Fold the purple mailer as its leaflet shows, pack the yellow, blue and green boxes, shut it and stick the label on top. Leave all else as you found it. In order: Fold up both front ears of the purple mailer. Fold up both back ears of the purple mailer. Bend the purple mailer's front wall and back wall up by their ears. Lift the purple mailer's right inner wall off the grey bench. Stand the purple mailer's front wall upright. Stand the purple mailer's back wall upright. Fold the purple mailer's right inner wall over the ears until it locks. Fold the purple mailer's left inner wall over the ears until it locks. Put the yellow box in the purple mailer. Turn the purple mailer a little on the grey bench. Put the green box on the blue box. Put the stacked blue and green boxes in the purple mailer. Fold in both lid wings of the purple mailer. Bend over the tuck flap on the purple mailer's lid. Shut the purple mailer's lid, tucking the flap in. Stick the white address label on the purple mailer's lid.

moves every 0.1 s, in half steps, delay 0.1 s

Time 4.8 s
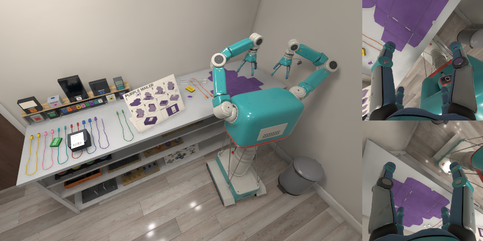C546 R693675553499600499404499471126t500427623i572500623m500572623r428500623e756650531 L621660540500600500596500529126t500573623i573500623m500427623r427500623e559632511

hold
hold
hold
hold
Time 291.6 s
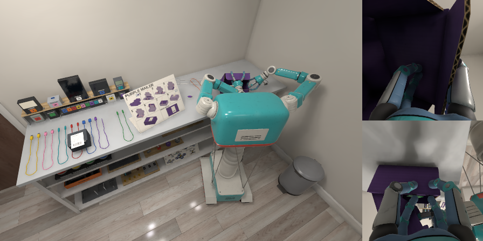C546 R650720569437578501447458426034t500477623i525500623m500524623r477500623e736672518 L616698576497475597430432481063t500566626i511500623m500490623r425500618e551686537

Lt500525486e525448496
Lt500525484e530440494
Lt500515489e533442490
Lt500501499e536442486
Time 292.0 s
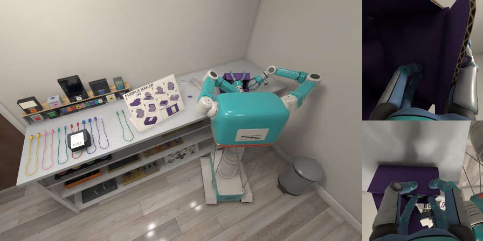C546 R650720569437578502447458426034t500477623i525500623m500524623r477500623e736672518 L617698576497475597430432481086t500589614i511500623m500490623r425500617e555677536

Lt500490507e537444484
Re498502501 Lt500491507r501500500e529462486
Lt500497503r502500500
Lt501502499r503499501
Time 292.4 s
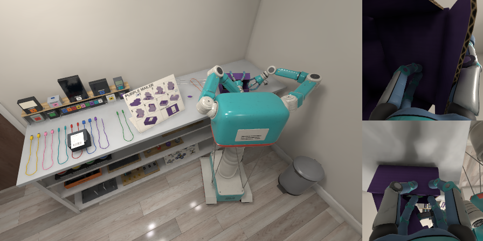C546 R650720569437578502447458426034t500477623i525500623m500524623r477500623e736672518 L616698576497475597430432480084t500587615i511500623m500490623r425500617e563665533

Lt501503498r503498500
Lt500499500r501500499
hold
L500502504
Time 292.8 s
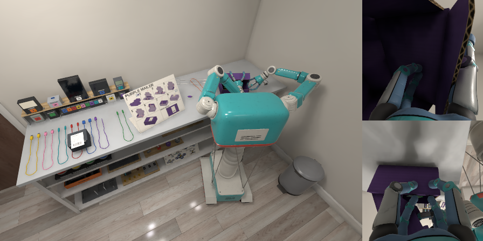C546 R650720569437578501447458426034t500477623i525500623m500524623r477500623e736672518 L616698576497476597430432481086t500589614i511500623m500490623r428500617e563665533

L500506504503500501500r501500500e496514504
L498512505t500501500
L499514507
Rm500498500r496500501 L501512506
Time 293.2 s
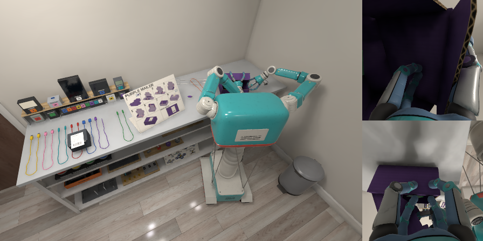C546 R650720569437578501447458426034t500477623i525500623m500524623r477500623e736672518 L616699577497475597430432480084t500588615i511500623m500490623r428500617e562667533

Rm500497500r494500501 L501512506503502501500r499500500
Rm500496500r492500501
Rm500495500r492500501 L500506504500500500500
Rm500493500r493500501
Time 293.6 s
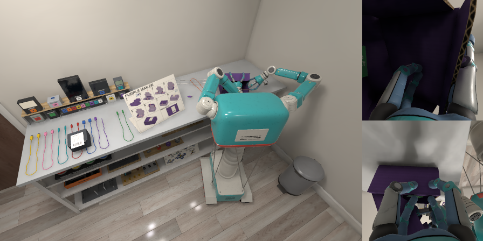C546 R650720569437578502447458426035t500477623i525500623m500525623r475500623e736672518 L616701577497474596430432479085t500589615i511500623m500490623r426500616e563669533

Rm500492500r496500501 Lr502500501
hold
hold
Li509500500m500491500r503500501
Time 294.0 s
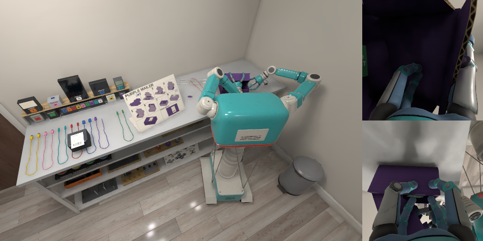C546 R650719569437578502447458426034t500477623i525500623m500525624r471500624e736672518 L616701578497474596429433479085t500589615i511500623m500490623r425500616e563669533

hold
Li519500505m500481505
Li522500505m500479505
Li522500504m500478504r503501501
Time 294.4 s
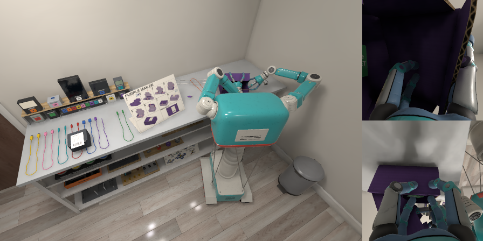C546 R650719569437578502447458426034t500477623i525500623m500524624r471500624e736672518 L616701578497474596429433479097t500589615i523500626m500478625r425500616e563669533

Li523500502m500478502r503501501
Li523500500m500477500r503501501
Li523500498m500477498r503501501
Lt499500500i523500496m500477496r503501501
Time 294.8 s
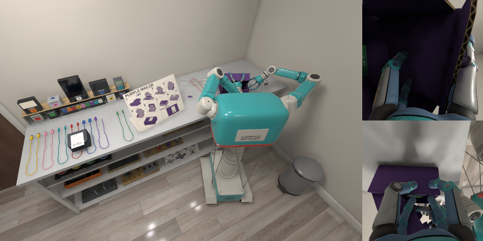C546 R650719569437578502447458426034t500477623i525500623m500524624r471500624e736672518 L616701578497474596429433479123t500589615i549500629m500452629r425500616e563669533

hold
hold
L501504497490500503500i501500499m500498499r502500500
L501504493481500503500i492500502m500508502r500500501
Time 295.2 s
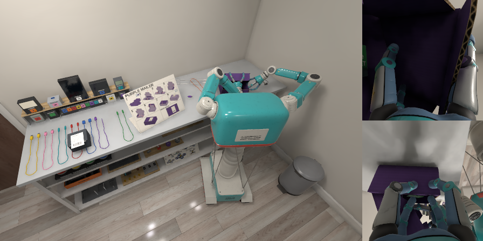C546 R650719569437578502447458426034t500477623i525500623m500524624r471500624e736672518 L616701577497474597429432480126t500589615i568500625m500434625r425500616e563669533

L501504488476500501500i493500502m500507502r498500499
L502502486471500501500m500504502r497500499
L501500484467500501500
L501498484462500501500
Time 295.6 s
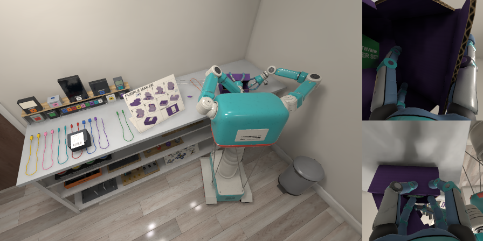C546 R650719569437578501447458426034t500477623i525500623m500525624r471500624e736672518 L616702574497493600429430493126t500589615i561500627m500440627r424500616e559666534

L502496486460500500500
L502494486457500499500
L501494488457500499500
L501494493460500500500r498500499e478484500
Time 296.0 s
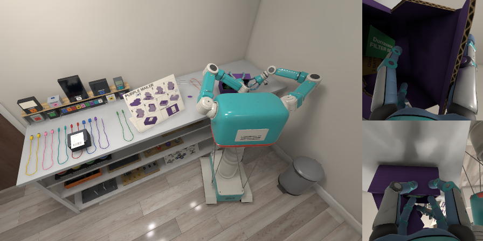C546 R650719569437578501447458426034t500477623i525500623m500525624r471500624e736672518 L616702571497524597428432515126t500589615i561500627m500439627r423500616e553663535

L501494497460500500500
L501494502460500500500t500499500
L499498503462500499500
L499500498464500500500
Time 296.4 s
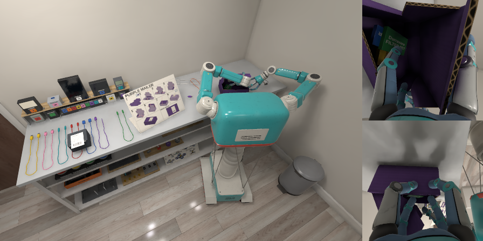C546 R650719569437578501447458426034t500477623i525500623m500525624r471500624e736672518 L616701570498552585428440535126t500588615i561500627m500439627r422500616e548660535

L501508493469500500500t500501500
L501518488470500499500
L501520488475500499500
L501516493480500501500
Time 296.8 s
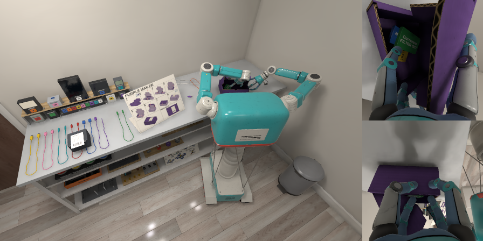C546 R650719569437578501447458426034t500477623i525500623m500525624r471500624e736672518 L616704567498570571428450548126t500591613i561500627m500439627r422500616e545661535

L501512497t500497502
L500506500496500500500
Lt500496502
Lt500497502
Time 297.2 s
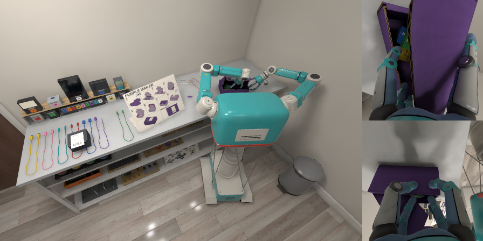C546 R650719569437578501447458426034t500477623i525500623m500525624r472500624e736672518 L616706566498575566428453551126t500590614i561500627m500439627r423500616e545663536

Lt500497502
L500496496493500499500
L501490488484500499500
L501486484477500498500
L502482481472498498500
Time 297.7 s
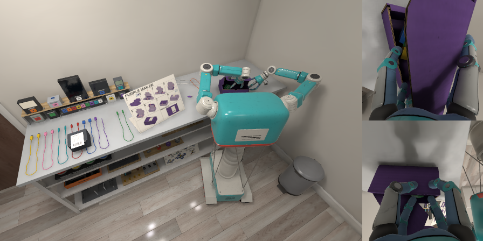C546 R650720569437578501447458426034t500477623i525500623m500525624r472500624e736672518 L617705565498579561428457554126t500587615i561500627m500439627r423500616e545663536

L502482481475498499500t500501500
L502486486482500500500t500502499
L502492490
L502498495498502501500
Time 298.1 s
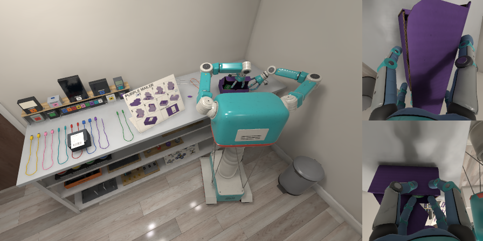C546 R650720569437578501447458426034t500477623i525500623m500525624r471500624e736672518 L617702561498589546427468560126t500588616i561500627m500439627r422500616e545662536

Lr500500499
hold
Lt500484508i512500496m500488496r505500507
Lr507500509
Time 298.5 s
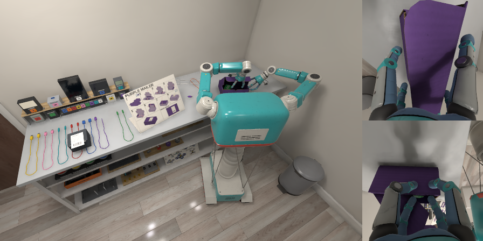C546 R650720569437578501447458426034t500477623i525500623m500525624r471500624e736672518 L617702561498590544427469561126t500588615i561500627m500439627r422500616e545662536

L500498500r509500509
Lt500493503r511500507
Lt500494502r510500505
Lt500495502r509500504
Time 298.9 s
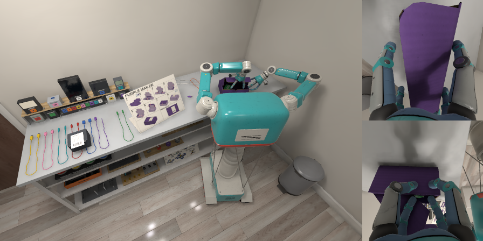C546 R650720569437578501447458426034t500477623i525500623m500525624r471500624e736672518 L617702561499589545427468561126t500575622i572500624m500428623r425500623e545662536

Lt500495502
Lr508500503
Lr507500503
L500500500497500499500
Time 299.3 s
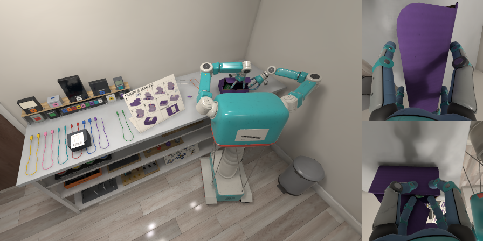C546 R650720569437578501447458426034t500477623i525500623m500525624r472500624e736672518 L617702561499589545427468561126t500572623i572500623m500428623r428500624e545662536

L500494500487500500500t500498501r506500502
L499488498473500500500
L499484498464500500500t500499501r505500501
L499482498459502498500r504500500
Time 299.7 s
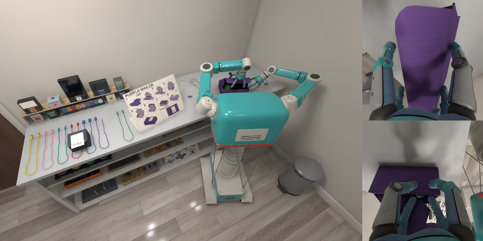C546 R650720569437578501447458427035t500477623i525500623m500525624r472500624e736672518 L617700560499594533427477565126t500571624i572500623m500428623r429500625e546662536

L500484500462502499500t500501500r504500500
L500488500470502499500r503500500e513488495
L501498502e504482496
L499508507500500500500t500501499r502500501e497494499
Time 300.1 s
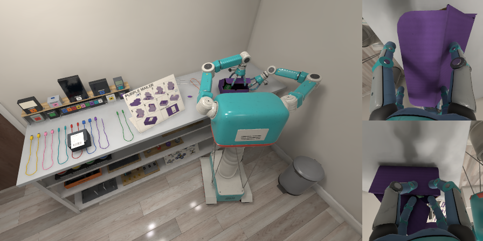C546 R650720569437577501447458426035t500477623i525500623m500525624r472500624e736672518 L617698560500600509428494569126t500572624i572500623m500428623r429500624e549662535

L498514510507500501500e491500500
L498518510512500501500
L500518509516500501500r502500501
L500518509521500501500
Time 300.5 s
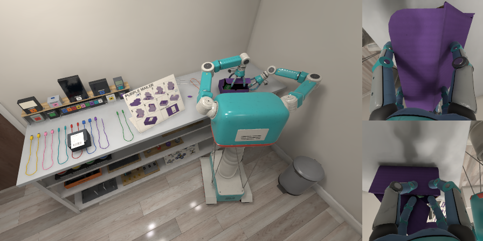C546 R650720569437578501447458427035t500477623i525500623m500525624r472500624e736672518 L617700562500599515428490569126t500573623i573500623m500428623r428500623e548661535

L499518512519500502500r502500501
L499518516514500502500
L500520518512500501500
L499520521510500502500i498500501
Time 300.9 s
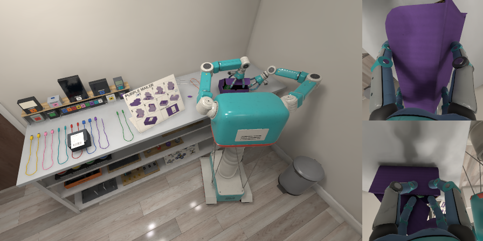C546 R650720569437578502447458427034t500477623i525500623m500525624r471500624e736672518 L617704564500596528428481567126t500573623i575500622m500427623r427500623e546661535

L497520521i497500501
L498520523
L499520525496500500500t500498501i496500502r505500502
L499520525493500499500i496500502m500502501r506500502
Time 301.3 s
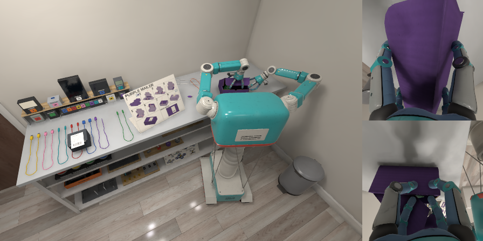C546 R650720569437578502447458426034t500477623i525500623m500525624r470500624e736672518 L617707568500595531428478566126t500575622i575500622m500426623r425500622e546663536

L498518523488500499500i495500502r507500503
L498514523485500501500t500496502r508500503
L499512516487500502500t500495502i494500502r509500503
L499510512489500501500t500494502m500503501r510500504
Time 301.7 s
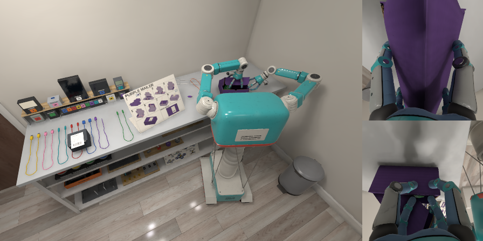C546 R650719569437578502447458426034t500477623i525500623m500525624r470500624e736672518 L616710572500597525428483567126t500576622i574500623m500426623r424500622e548665536

hold
Lt500493503r511500504
Lt500493503
Lr512500505
Lt500492503
L499508503492500502500r512500505
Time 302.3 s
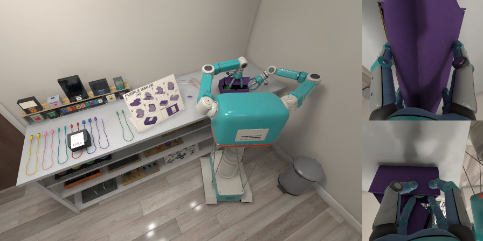C546 R650719569437578502447458426034t500477623i525500623m500524624r470500624e736672518 L616710573500597523428484567126t500575622i572500623m500428623r425500622e549666536

L500508504487500500500t500491503r513500505
L501508506484500499500m500501501
L499508507482500500500r513500505
L499508507480500501500r513500504
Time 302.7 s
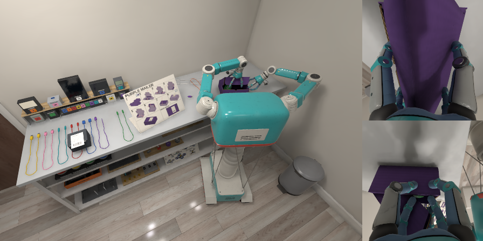C546 R650719569437578502447458426034t500477623i525500623m500524624r470500624e736672518 L617709574501598519428487568126t500574623i572500623m500428623r426500623e550666536

L499508507480500501500t500492503i497500502r513500504
Lt500492503r513500504
L499510503490500503500
hold
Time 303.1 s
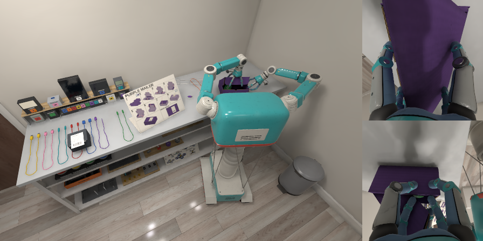C546 R650719569437578502447458426034t500477623i525500623m500524624r470500624e736672518 L617709574501599511428493569126t500573623i573500623m500427623r427500623e553667536

L498512501
L498512501m500502500
hold
Rt500505500i496500500m500497499r506500499 Li496500501
R505510497500500496500t500506500i495500500r507500499
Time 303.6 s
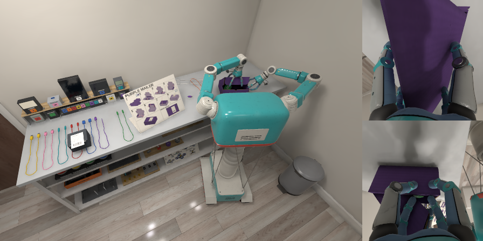C546 R650719569437578502447458426034t500477623i525500623m500524624r471500624e736672518 L617709574500599510428493569126t500572623i573500624m500428623r428500623e553667535

R508500498t500506500i495500500r507500499
R514484497500502496500t500506500i495500500m500498499r506500500
R520464499t500506500i495500500r499500500 Lt500494502i497500500
R525438501500502496500t500506500i495500500r498500500 Li498500500
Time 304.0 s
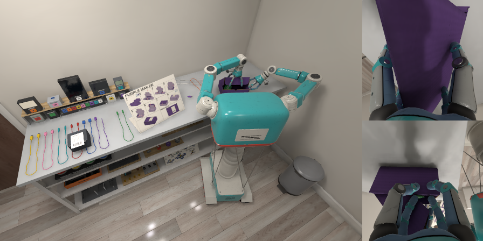C546 R651719569438579502445458427028t500484624i520500623m500525624r478500623e736671518 L617709575500600510428493569126t500572624i572500624m500428623r428500623e553667535

R523424506496500493500t500506500i495500500
R506414517488500486500t500506500i495500500 Lt500495502r511500503
R483414524482500478500t500506500i494500500 Lm500500501
R462426526481500476500t500506499i494500500 Li499500501r510500504
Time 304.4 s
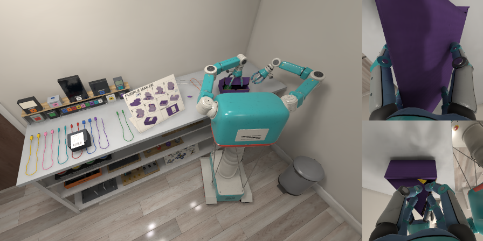C546 R655703571443582499442459429019t500491624i515500623m500523623r476500623e734664518 L617709575500600510428493569126t500572624i572500623m500428623r428500623e553667535

R447444524483498480500t500505499i494500499 Lt500495502r510500504
R438470523485498483500i494500499
R436492519487500488500i494500499 Lt500496502
R453512513495500494500i494500499 Lm500501500
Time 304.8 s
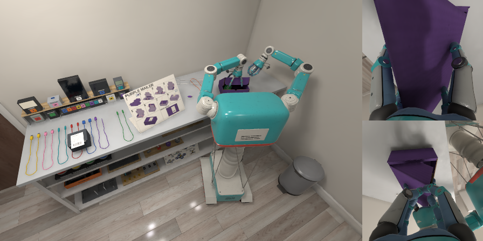C546 R645691576457589486437459434014t500496623i510500624m500523623r476500623e717657531 L617709575500600510428494569126t500572624i573500623m500427624r428500624e553667535

R475522508499500498500i496500499r501500500 Lt500496501r509500503
R489516505t500504498i493500496m500495498r506500498 Lt500496501m500502500
R496506502t500501499i494500498m500497500r503500500
R500500500m500496500r505500500 Lt500497501m500501500
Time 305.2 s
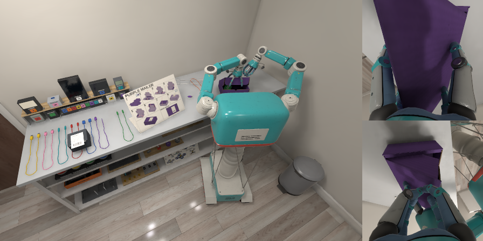C546 R637694578460590484436459435013t500496624i509500625m500522623r477500623e709658535 L617709575500600510428494569126t500572624i573500623m500427623r428500624e553667535

Rt500501500i494500499m500497501
Rm500496501r504500501 Lm500501500
Ri495500498m500496500r505500500
Rm500495500r505500500 Lt500497501r508500503
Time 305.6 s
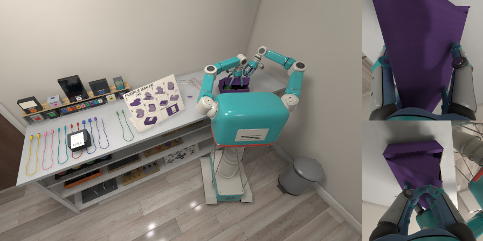C546 R637695578459590484436459435009t500495624i509500626m500518623r481500623e709659535 L617709575500600510428494569126t500572623i573500623m500427623r428500624e553667535

R500502496t500501499m500495500r506500500
R501508493m500495500r505500500
R502510490502500499500m500495500r505500500
R501510488m500494500r506500500 Lt500498501
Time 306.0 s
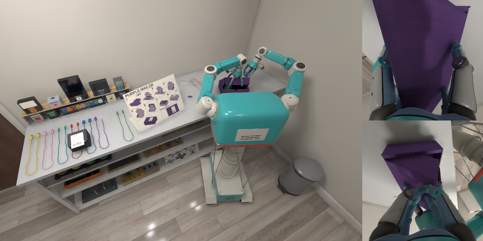C546 R637696577459590484436459435005t500495624i509500625m500513623r487500624e710659535 L617709575500600509428494569126t500572623i573500623m500428623r428500623e553667535

R501512488503500501500m500495500r506500500
R501512488m500494500r506500499 Lr507500502
R501510488503498501500i496500498m500494499r507500499 L497506499498500501500m500501501
R500510491504498500500t500504497i494500496m500495497r507500496 L497508499501500502500
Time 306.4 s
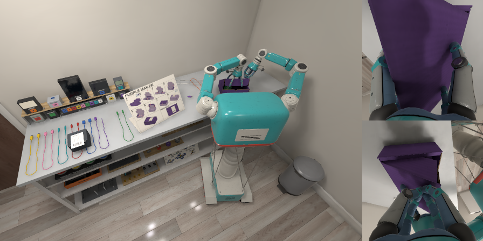C546 R638698575459590486436460435000t500495624i507500625m500509624r491500625e713660534 L617710574500600509428494569126t500572624i573500623m500427623r429500624e553667536

R500510491t500505497i492500496m500493496r508500496 L497508499504500503500m500501501
R500510491502500499500r508500495 L497508499505500502500t500498500r506500502
R501506493i493500496 L497506499t500499500
R500504496t500504497m500494497r507500496 Lm500502501r505500502
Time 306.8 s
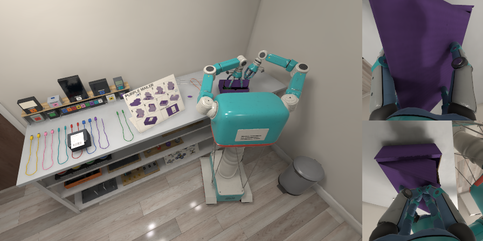C546 R638700573459590488436462433000t500495623i507500624m500507624r492500624e714660533 L617711574500599513428491569126t500572623i573500623m500426623r429500623e552668536

L498500501498498501500i497500501
Ri494500497
Lm500503501
Rt500503498 Lr505500502
R501502497i495500497
R500504496r506500497 L498502501501500502500
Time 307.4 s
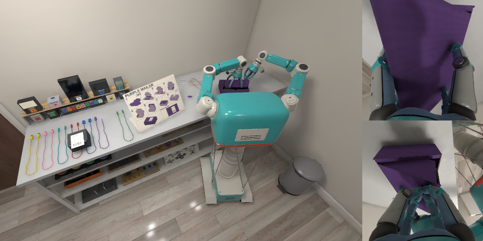C546 R638700573459590488436462433000t500495623i507500624m500507624r492500624e715660533 L617711574500599514428491569126t500573623i573500623m500427623r428500623e551668536

R501508493502500499500 L499504498503500501500
R502510490m500495497 L498504496504498500500r505500502
R501512488503500501500t500503498i496500498 L499504494504498500500
R501514488504500500500 L499502494r504500502
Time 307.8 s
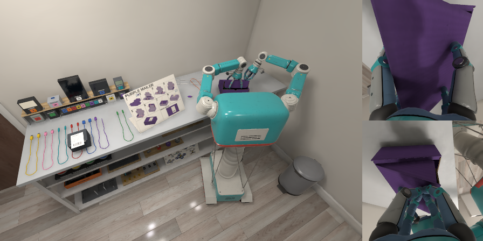C546 R638702572459591489436463433000t500494623i507500623m500507623r492500624e716660533 L617712573501598517428488568126t500573623i572500623m500427623r428500623e550668536

R501514488 L499500494r504500501
R499514489502500499500t500502498 L499500494496500502500m500503501
R500514491503500501500 L499500494494500501500
R500510491503500501500i496500498 L499500494t500501500
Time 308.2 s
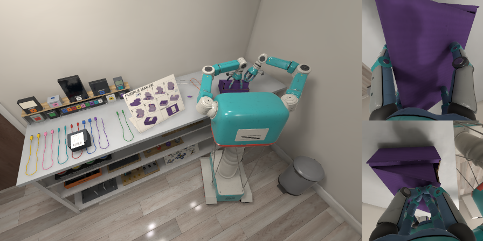C546 R638705570459591492436465432000t500494622i507500623m500507623r492500624e718661532 L616713572500599517428488568126t500572623i572500623m500427623r429500624e549668536

R501508493502500499500t500502498i497500498 L500500496i499500501r502500501
hold
L501498497498500501500
Lr502500501
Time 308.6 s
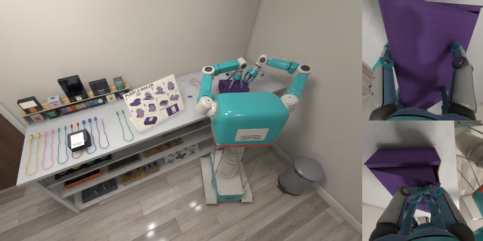C546 R638706570459591493436466432000t500494622i507500623m500507623r492500624e719662531 L616713571500599515428489568126t500573623i572500624m500427623r428500623e549669536

Rt500496501i504500502m500498500r503500500 Li499500500
Rt500497501i502500502m500497500r504500500
Lr502500501
Rt500499500m500496499 Li500500499
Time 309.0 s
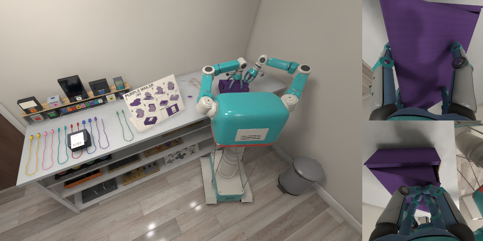C546 R638706570459591493436466432003t500491622i507500623m500508624r492500625e719662531 L616713571500599515428489569126t500573623i572500624m500427623r428500623e550669536

hold
Rr504500498
Rt500502496i496500495m500487492r514500492 Li501500500
Rt500515487i478500479m500470475r531500474
Rt500525476i467500459m500459454r541500453 Lm500502501r501500500
Rt500517485i474500473m500466467r534500466 L500494496
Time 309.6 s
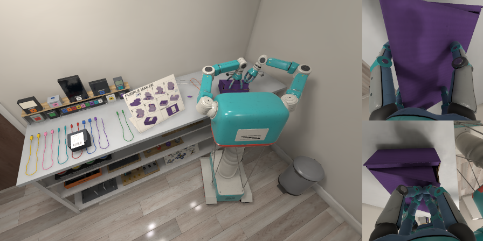C546 R638707570459591493436466432000t500492619i506500621m500506623r495500624e719662531 L616713571500599515428489569126t500573623i573500623m500427623r428500624e550669536

Rt500509493i481500484m500473478r526500478 L501490488
Rt500503498i489500492m500482487r518500487 L499480485e497484499
Rt500497501i498500499m500492494r508500494 L495466482m500499500r499500500
R498502496503500501500t500494503i502500502m500497498r503500498 L487452479
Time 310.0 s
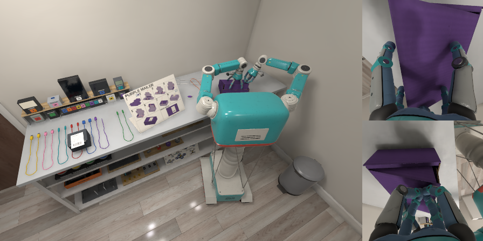C546 R638707570459591493436466432000t500494617i506500620m500506623r496500623e719662531 L616711570500599515428490569126t500573623i573500623m500429624r429500624e549667536

R496508493504500500500 L477442476497500499500
R497514490504500500500 L454446476495500498500
R498520487504500500500t500505498i493500496m500488492r512500492 L425458471491500500500
R496522488504500500500t500519488i477500479m500471474r529500474 L408474464487500502500
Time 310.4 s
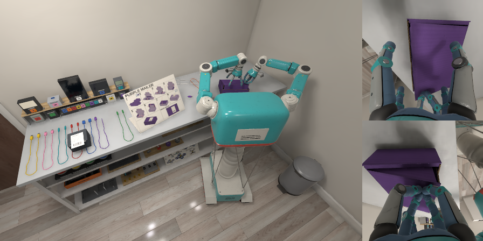C546 R637709569459591495436467431006t500488620i507500621m500508623r494500623e719662531 L611701565500599513428491569126t500573623i573500623m500427624r427500623e543662536

R498520492504500500500t500528477i466500460m500461453r539500453 L403482459489500501500e402486487
R501520493504500500500t500527477i465500459m500460452r539500452 L402486453491500500500e398470475
R502518495504500500500t500525479i465500460m500460454r539500453 L406492447493500499500
R500518496504500500500i464500461r539500454 L408496446496500500500
